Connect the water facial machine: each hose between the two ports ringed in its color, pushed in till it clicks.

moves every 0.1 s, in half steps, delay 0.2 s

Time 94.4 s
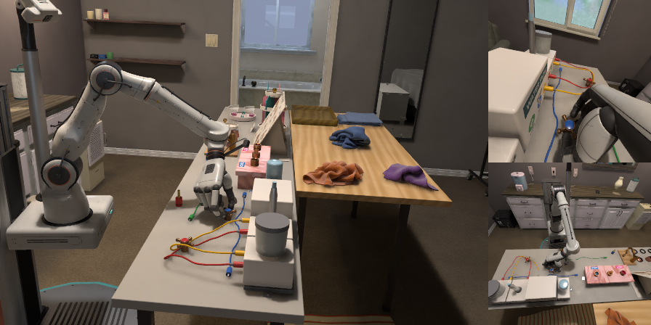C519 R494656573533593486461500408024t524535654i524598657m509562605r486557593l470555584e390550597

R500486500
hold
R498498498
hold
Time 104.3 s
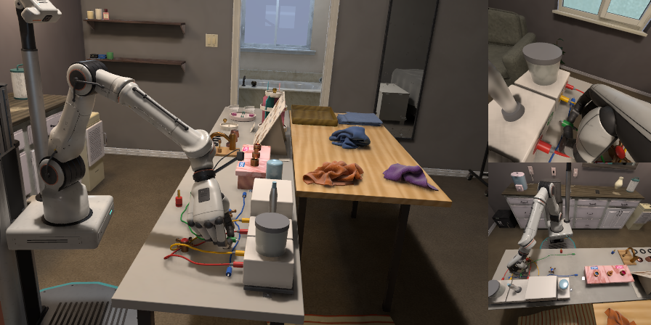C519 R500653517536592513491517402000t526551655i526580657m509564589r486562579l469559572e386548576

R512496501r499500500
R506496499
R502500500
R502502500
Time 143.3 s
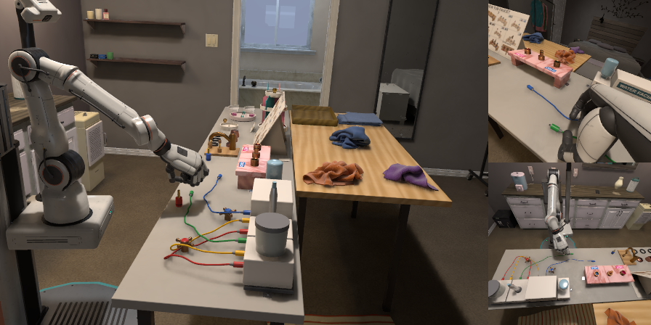C519 R455647611497593536600499509015t524541654i524592656m509562605r486557594l470555584e334542592

hold
R500502502
R503516512
R507534521
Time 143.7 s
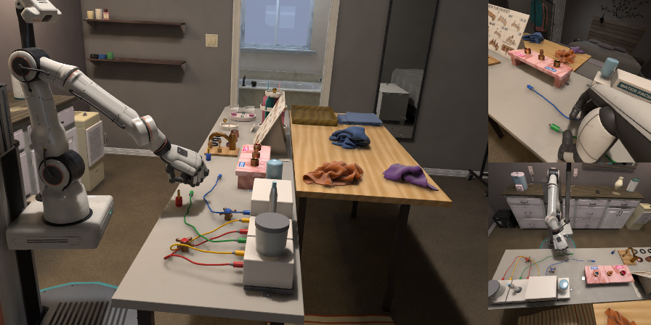C519 R456647611497593536600499509015t524541654i524592656m509562605r486557594l470555584e334542592

R510548531
R510552533
R507550525500500500500
R503544512
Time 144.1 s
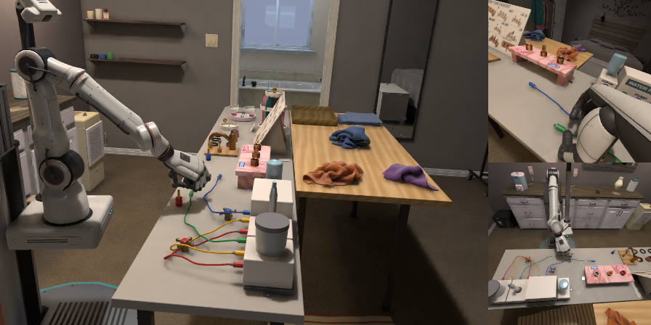C519 R457657617497593536600500509015t524541654i524592656m509562605r486557594l470555584e342540590

R502532504
R500522500
hold
Rt500500501
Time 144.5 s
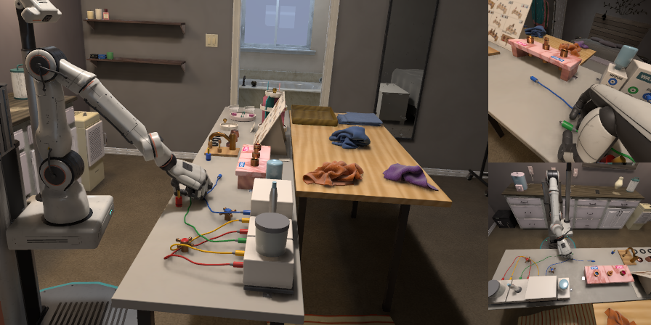C519 R458664619497593536600500509015t525541654i524592656m509562605r486557594l470555584e349540590

hold
R498504500i500501501
Rt499499501
Rt499502501i500498501
Rt499504501i500496501
R498504500
Ri500495500
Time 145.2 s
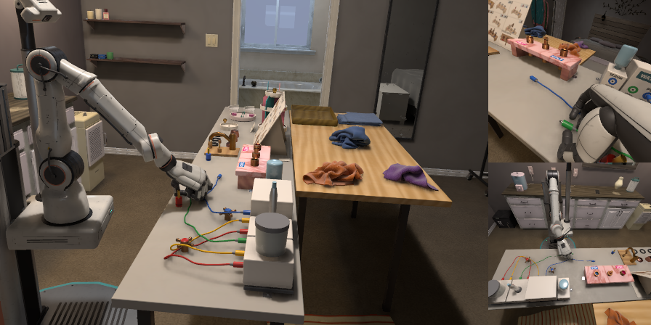C519 R458664619497593536600500509014t525542654i525592656m509562605r486557594l470555584e348540590

Rt499502500i500495500
Rt499502500
Rt499502500i500495500
Rt499503501i500496501
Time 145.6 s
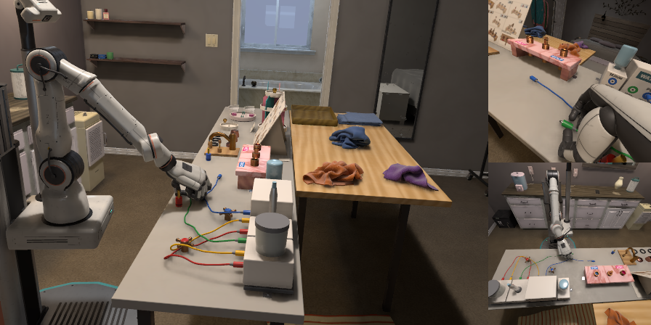C519 R458664619497593535600500509007t525545654i525586656m509562605r486557594l470555584e348540590

Rt499503501i500496501
Rt499503501i500495501
Rt499504500i500495500
Rt499500500i500499500
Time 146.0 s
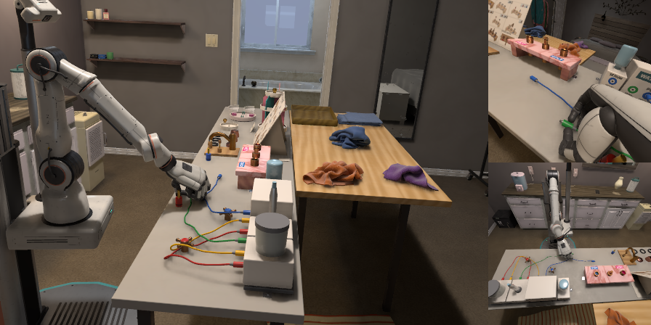C519 R458664619497593535600500509003t525548654i526582657m509562605r486557594l470555584e348540590

Rt500505498i501495497m500500498r500500498l500501498
Rt501511495i502489494m500500495r500500496l501500496
R498500500t501515493i503485492l501501496
R500482500m500500495r500500496l501501496
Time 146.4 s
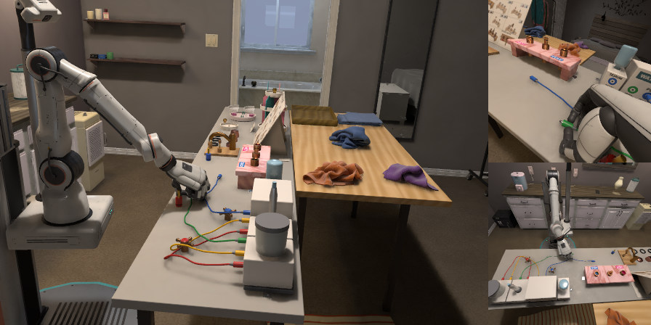C519 R458664619497593535600500509000t525549653i526580656m509562603r486557592l470556583e348540590

R500460500t501514495i502487494m500500496r500500496l501501496
R507444493500510500500t502511496i502490495m500500496r500500496
R514440486500520500500t502510497i502491496m500500496r499501496l500501497
R518454484500526500500t502511496i502489494m500500496r499501496l500501497
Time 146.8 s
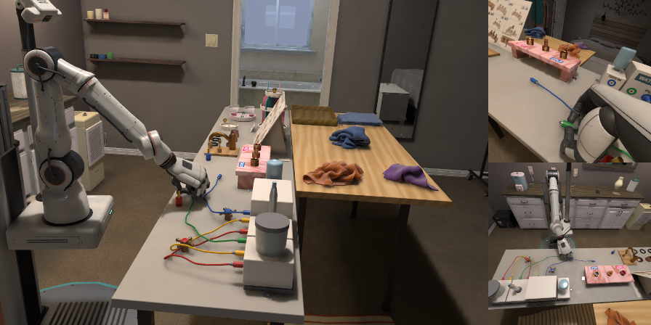C519 R458659619497593536600500508000t524550653i526579656m509562598r486557587l470557578e342540590

R520472484500530500500t502513495i502487493m500500496r499501496l500501497
R522484481500530500500t502514494i502486492m500500496r500501496l500501497
R520488482500526500500t503515493i503485491m500501496
R520490482500526500500t503516493i503484491r500502498l500501498
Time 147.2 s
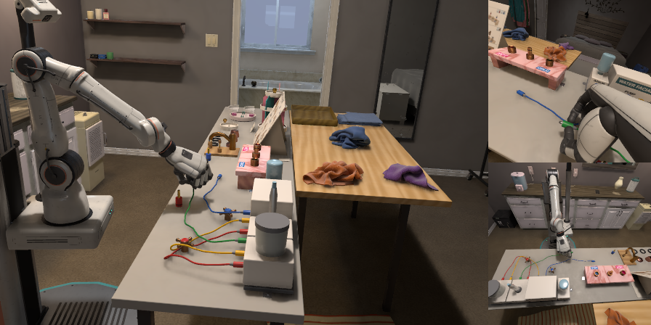C519 R463650615504593536599500487000t524550654i526579657m509562593r486558583l470558575e337541589

R520492480500526500500m500502498
R520494480500524500500
R520494478500524500500r499502499
R519494476500526500500
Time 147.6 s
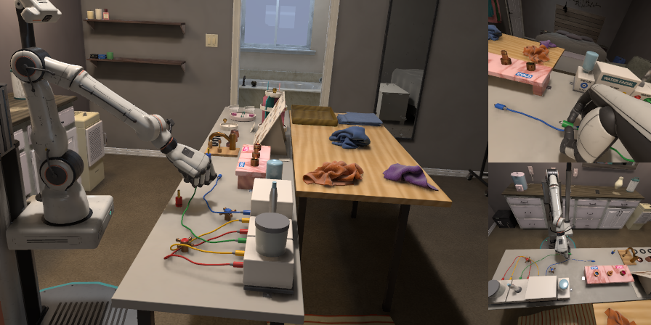C519 R468648611511593535595500469000t524551654i526579657m509564589r486560580l469559572e337541589

R521496473500528500500
R525496473498530500500
R527494469498534500500
R530494464498538500500
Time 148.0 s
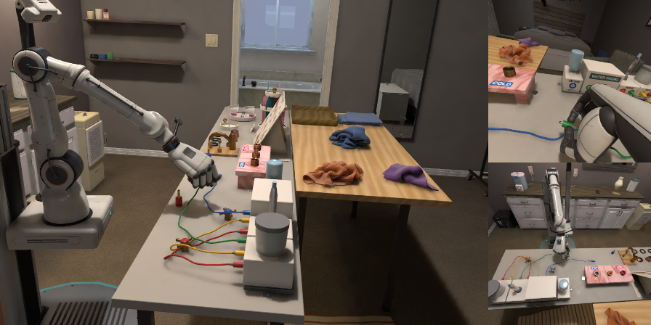C519 R473648606517593532587501451000t524551654i526579657m509564589r485561580l469559572e340541589

R532494462498538500500
R532498462498538498500
R530498462498540498500
R528500464496540498500
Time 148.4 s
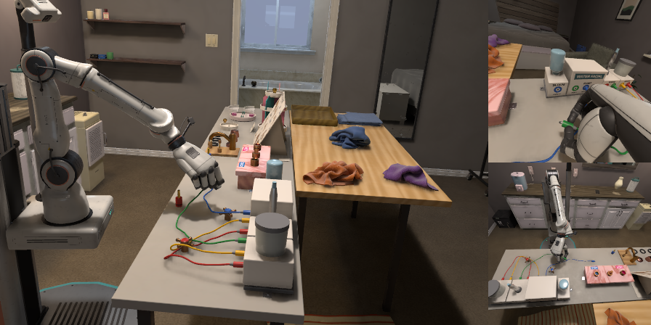C519 R480646598525593526571500429000t524551654i526579657m509564589r485561580l469559572e347540589

R526502467494538499500
R526504467494538499500
R525506469492538499500
R523508471490538499500
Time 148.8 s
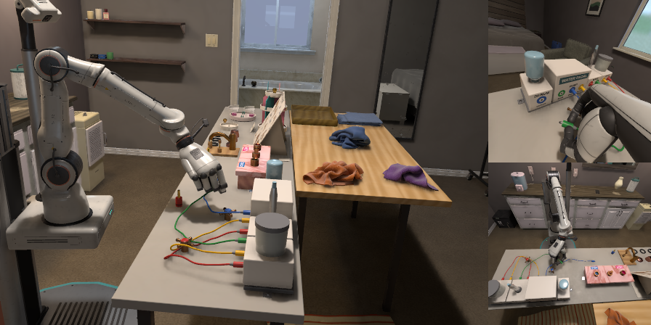C519 R486646590532593515548497412000t524551654i526579657m509564589r485561580l469559572e357540591

R521510473488538497500
R519514476486536498500
R517516476486534498500
R518516478486534498500
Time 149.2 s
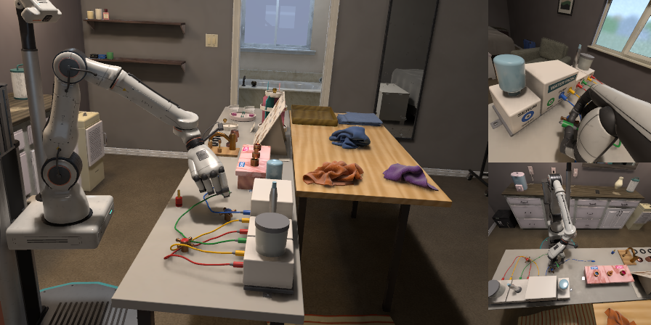C519 R492648583536593498522490403000t524551654i526579657m509564589r485561580l469559572e371542595

R518514478486534498500
R516514480486532498500
R510512485488524499500
R507508489492516499500
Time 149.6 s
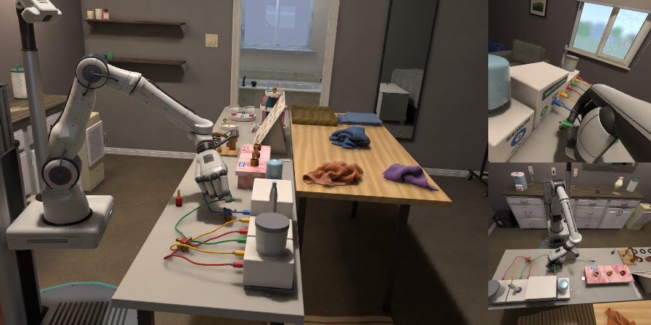C519 R496651577535591479497479402000t524551654i526579657m509564589r485561580l469559572e386548600

hold
Rt503512495i502488493r500501499
R498498498500500500500t503508497i501492496m500500499l500501499
Rt503507498
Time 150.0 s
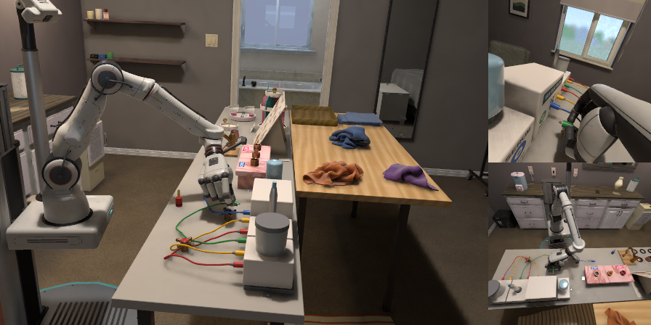C519 R497652575533590471487474404000t524551654i526579657m509564589r485561580l469559572e391550601

hold
Rl501499501
hold
R506500499500504500500
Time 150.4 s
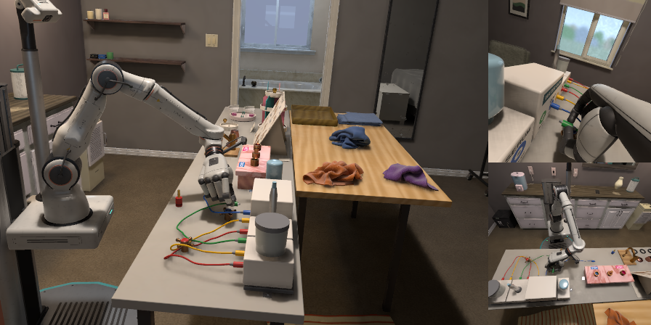C519 R498652575533590471487474404001t526550655i526579657m509564588r486562579l468560571e391550601

R516502500500508498500
R528504501500510498500
R536504502500512496500t501509496m500500501
R534504500
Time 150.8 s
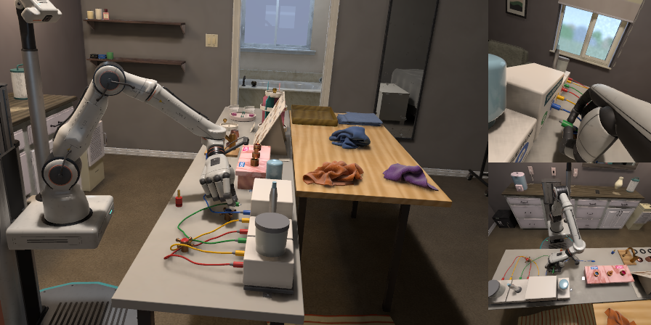C519 R500653575532590470483474405001t526550655i526579657m509564588r486562579l469559572e396553603

R524500499500504498500t502510496i502490495
R514496498t502512495i502489494
R508498499t502509496i502491495
R504500498t501508497i501492496
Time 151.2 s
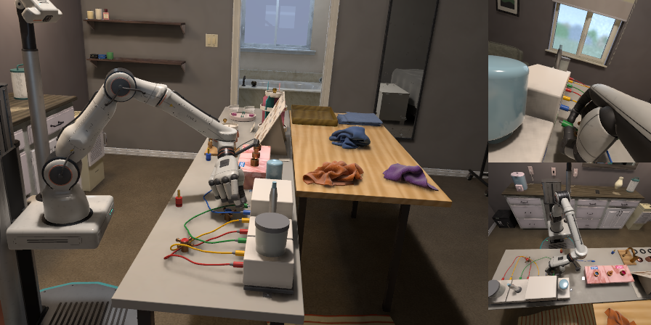C519 R507653575532589468477474406001t526550654i526579657m509564589r486562579l469559572e402557604

R504500498
hold
R502500496
R504498498
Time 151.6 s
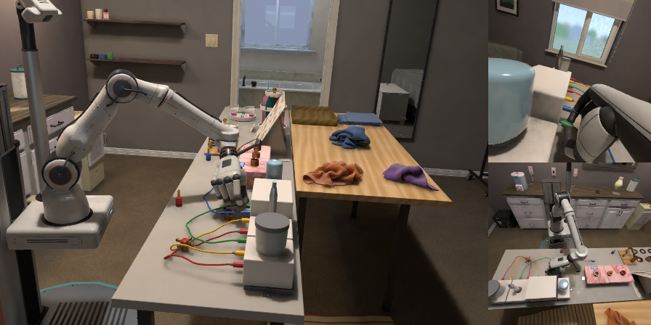C519 R508654575532589468477474406001t525550655i526579657m509564589r486562579l469559572e402558604

R506496499500502498500t502509496i502491495
R506496499t503511496i502489494
Rt503512495i502488493
Rt503514494i503486492
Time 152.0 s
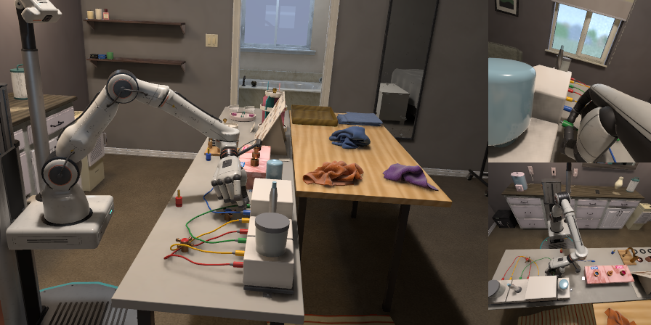C519 R509653575532589467476474406000t525550654i526579657m509564589r486562579l469559572e403558604

Rt503515493i503485491
Rt503516493i503484491
R504498498500502500500
R506498499500504500500t504516493
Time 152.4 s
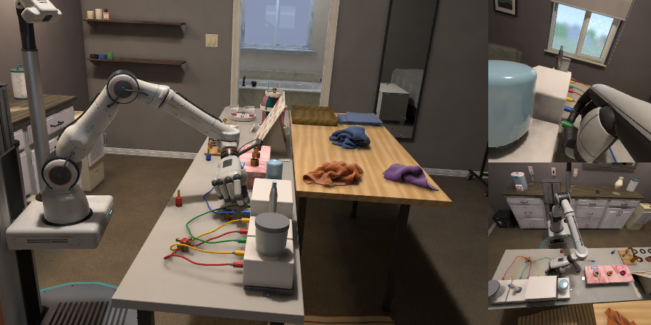C519 R509653575533589467476474406000t525551654i526579657m509564589r486562579l469559572e403558604

R508498499500504500500
R510498499
R508498497500502500500
hold
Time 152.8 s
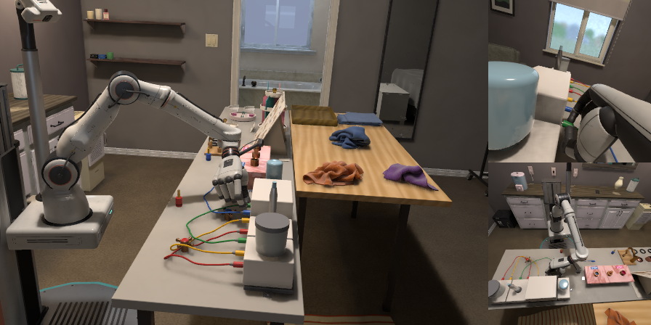C519 R509653575532589467474474407000t524551654i526579657m509564589r486562579l469559572e404559604

hold
R510498497
R512498497
R514496496500500500500
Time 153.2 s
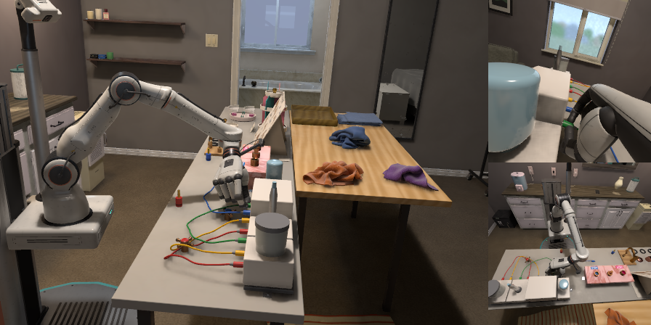C519 R510653575532589466473474407000t524551654i526579657m509564589r486562579l469559572e405560604

R514496498
R516498498t503516493
R518498498
hold
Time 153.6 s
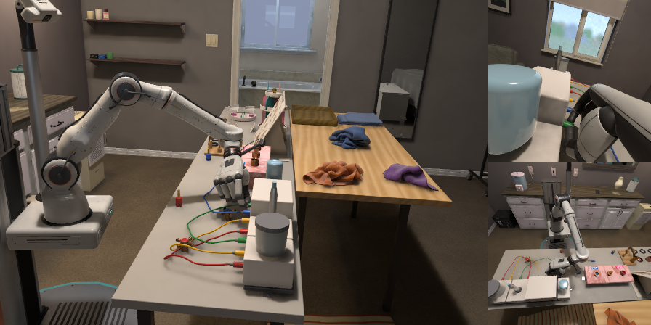C519 R510653575532589466472475407000t523551654i526579657m509564589r486562579l469559572e405560605

hold
hold
R506500499
R500502498500500500500
R496502498
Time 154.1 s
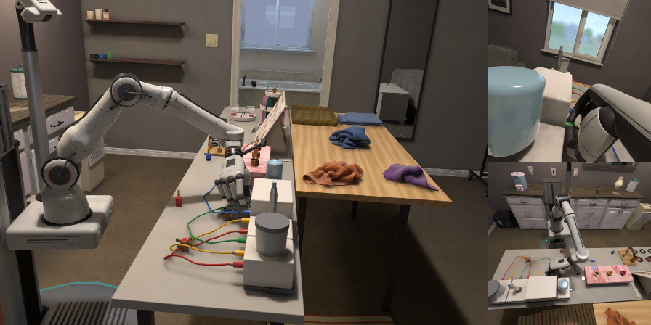C519 R511653575532589466472475407000t521552654i526580657m509564589r486562579l469559572e406560604

R494502499
R494502499
hold
hold
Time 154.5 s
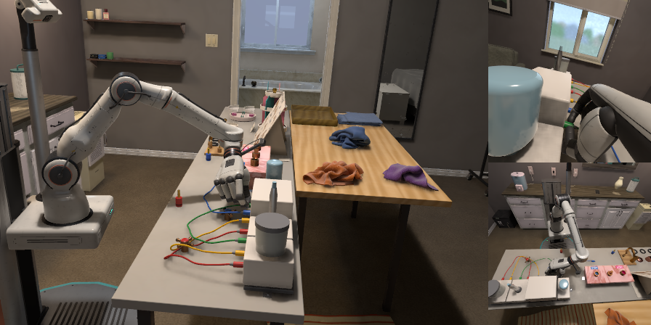C519 R511653575532589466473475407000t523551654i526579657m509564589r486562579l469559572e405560604

R498498498500500500500
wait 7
Rt502511495i502489494
R498498498t501503499i501496499
Rt500499500i500501500
Rt500499500i500501500
Rt500498499i499502499r501500500l499500500
Rt500498500i499502500
Rt501494501i499508500m500499503r500499502l500499502
Rt502493501i499509500m500498509r499497506l502498505
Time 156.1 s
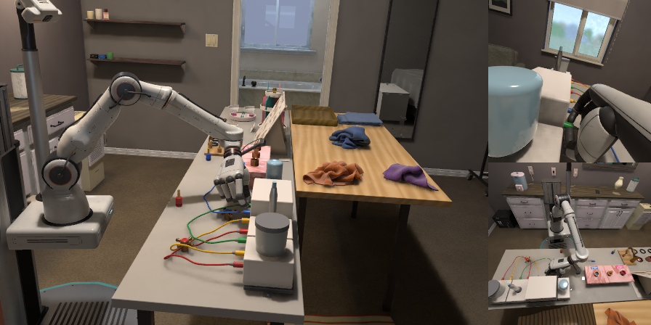C519 R510653574532589466472475407004t522548654i526582657m509564589r487562579l468559572e405560604

Rt501495500i499507499m500497511r500495507l503496506
Rt501499500i500502500m500498510r500498508l502498507
Rm500500507
Rm500500503r500500506l500500505
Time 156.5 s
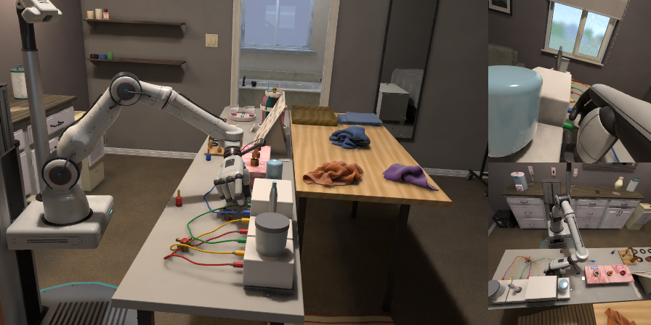C519 R510653574532589466472474407012t524542655i525590656m509561600r486557587l470555578e405560604

Rm500501503r500499504
Rr500500503
Rr500500502l500500502
Rm500500501
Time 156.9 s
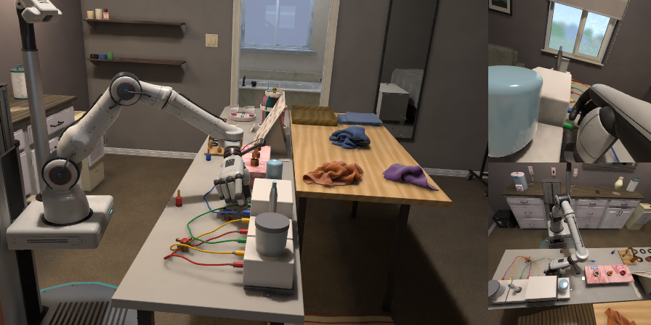C519 R510653574532589466473475407011t524543655i525590657m509562604r486557593l470555583e405560604

R494496501
R481486506l501500500
R466474516500498500500
R456466537502488502500
R454466556502478502500t500498500i499503500
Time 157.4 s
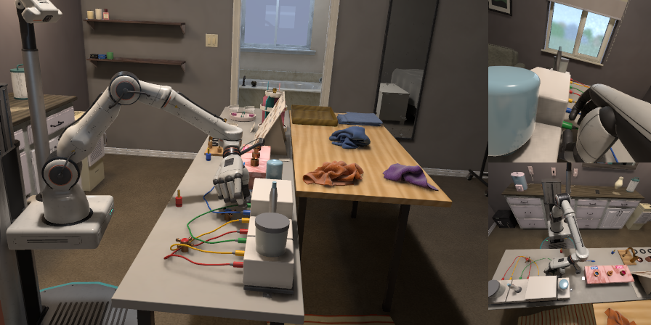C519 R508651576532588466473475407011t524543655i525590657m509562605r486557594l470555585e401557604

R459478565502470502500
R468490568504466502500
R472494572504464502500
R472494570504462502500
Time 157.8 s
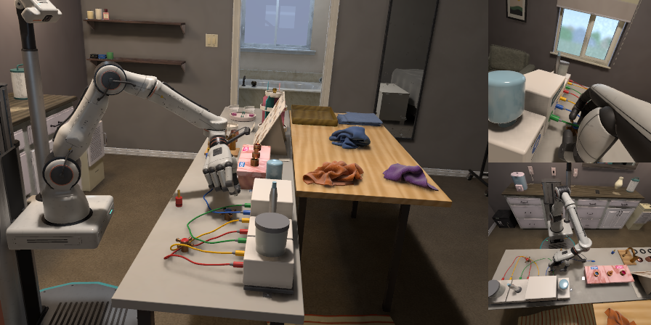C519 R499645588537589474491476403014t524541655i524592657m509562605r486557594l470555584e387549604

R472496570504462504500
R472496572504462504500
R474498572504462504500
R474500572504462504500
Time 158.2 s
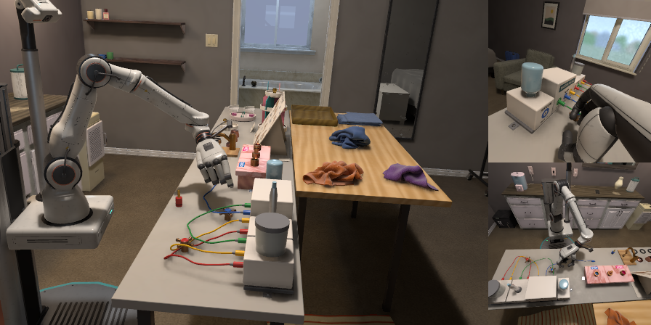C519 R494645605541590487518478404015t524541655i524593657m509562605r486557594l470555584e376544603

R476502569506462503500
R476504569506462503500
R476506569504462504500
R474506572504460504500
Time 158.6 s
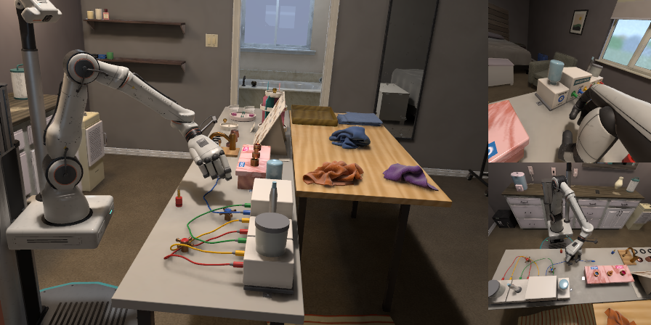C519 R488646624541591503548481414015t524541655i524593657m509562605r486557594l470555584e367542600

R476508571504460504500
R476510571504462504500
R478512569502462504500
R478512569502462504500
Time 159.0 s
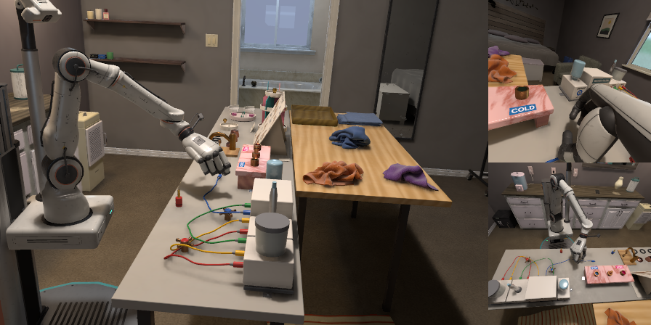C519 R484648638536592514568484429015t524541655i524593657m509562605r486557594l470555584e362541598

R480512567504464504500
R481510563504466504500
R485508546502474502500
R491506529502482502500
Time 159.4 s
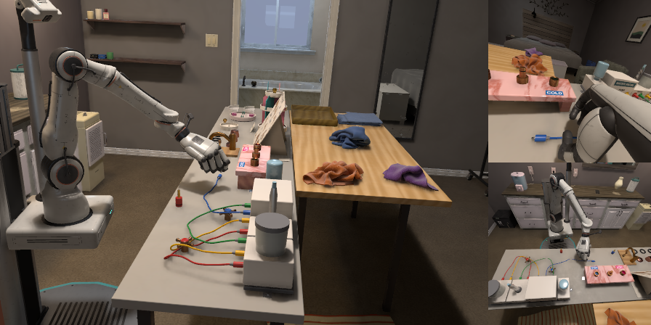C519 R479651654529593524586487450015t524541655i524593657m509562605r486557594l470555584e361541598

hold
R500498502
hold
hold
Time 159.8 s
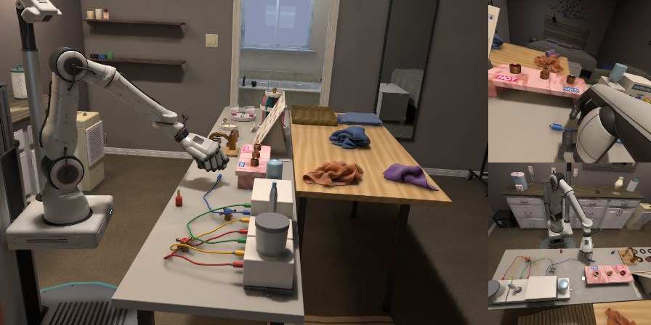C519 R477652660525593527591488460015t524541655i524593657m509562605r486557594l470555584e361541598

hold
hold
R500498496
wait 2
R502500500
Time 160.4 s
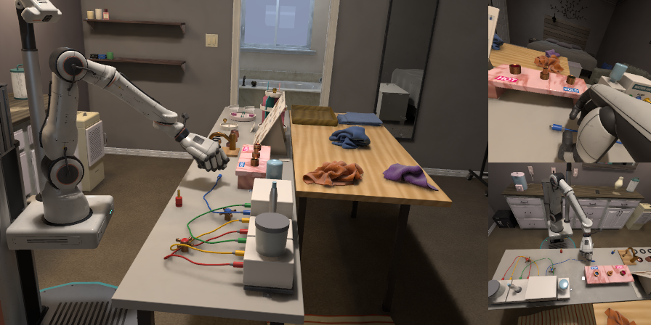C519 R477652660525593528591488460015t524541655i524593657m509562605r486557594l470555584e361541598

R511508505500496500500
R520518512500494500500
R524530515500494500500
R524534517502492498500
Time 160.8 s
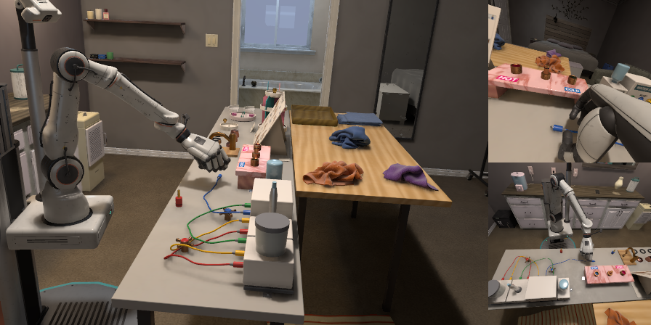C519 R479654661524593528592488462015t524541655i524593657m509562605r486557594l470555584e364541600

R518534512
R506530503
R500522498
R498514498500500500500
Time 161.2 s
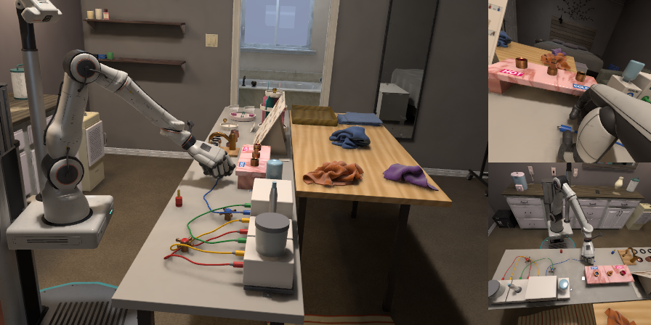C519 R483662664523593530593488465015t524541655i524593657m509562605r486557594l470555584e371543604

hold
hold
R500502498
hold
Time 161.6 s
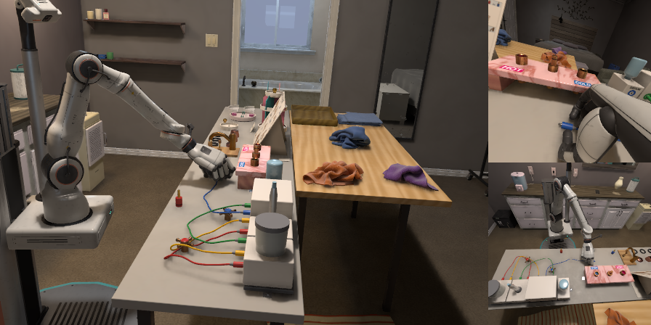C519 R483663664523593530593488465014t524542654i524593657m509562605r486557594l470555584e372544605

Rt500503500i500496499
Rt500505500i501494499
hold
Ri501495500
Ri500495501
hold
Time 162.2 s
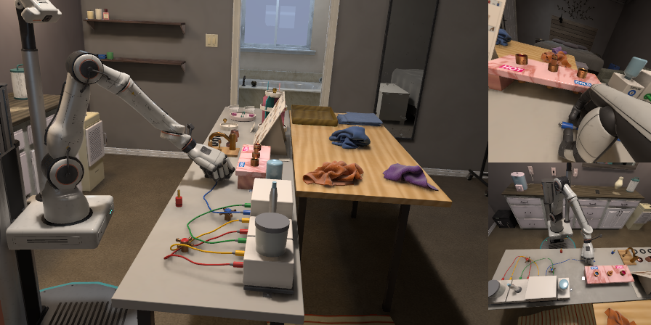C519 R483664664523593530593488465007t525546654i525587656m509562605r486557594l470555584e372544605

Rt499502501i500495500
Rt500503501i501494500
Ri501494500
Rt500499500i501494499
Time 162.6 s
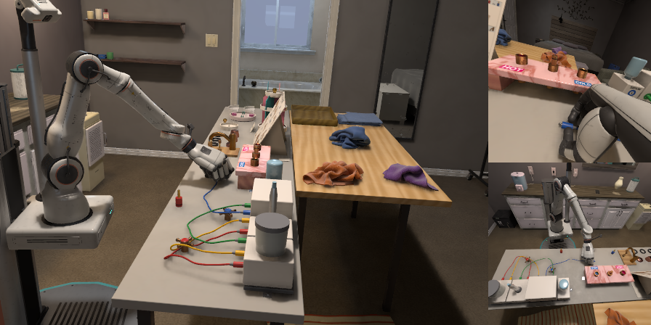C519 R483664664523593530593488465002t525548654i526581657m509562605r486557594l470555584e372544605

Rt500504498i501495496m500500499r500500499l500500499
Rt501511495i502490493m500500496r500500496l500500496
R498498498t502517493i503486491m500499495l501500496
R498480498t501516493i502487493m500500495r500500496l501501496
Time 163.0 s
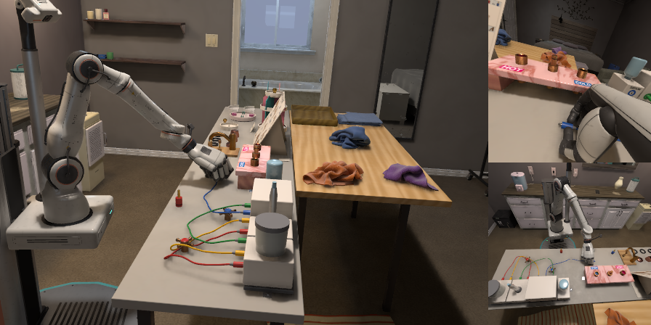C519 R483664664523593530593488465000t525548654i526578656m509562604r486557592l470555583e372544605

R500458496t501515494m500500495r500500496l501501496
R504440483502508502500t500512495i501489495m500500496r499500496
R510430467502516504500t500508497i501493497m500500496r499501496l500501497
R514436450505524507500t500509496i502492496m500500496r500501496l500501497
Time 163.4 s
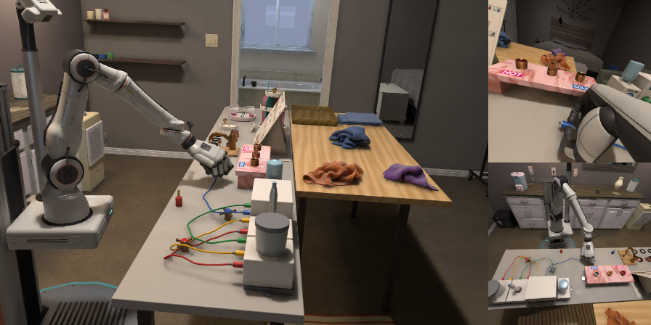C519 R483656663524593530592489463000t525550654i526578656m509562597r486557587l470556578e368542602

R517448440505532509500t501510495i502490495m500500496r500501496l500501497
R521458435505536509500t501512494i502489494m500500496r500501496l500501497
R521466435503536508500t501514493i502487493m500501496
R523474435503536506500t501515492i503486492r499502498l500501498
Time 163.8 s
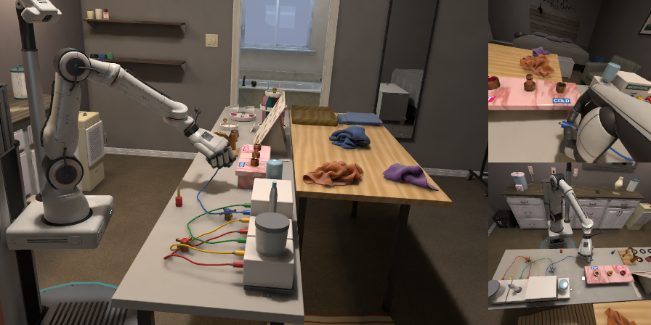C519 R487645651524593528582496443000t525550655i526578657m509561592r486558582l470558574e364541598

R525482437502536504500t501516492i503485491m500502498l500501499
R527488438500538504500t501517492i503484491r499502498
R525494441500538502500r500502499
R525498441500536500500
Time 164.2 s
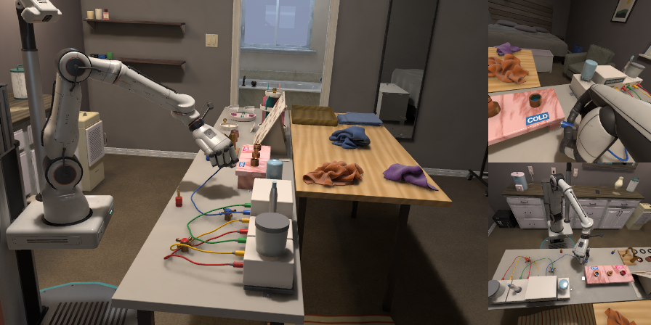C519 R492640637528593523564500423000t525550654i526578657m509563589r485560580l469559573e366542599

R525502441498538500500
R525504443498538500500
R525510443498538500500
R523512439498538500500
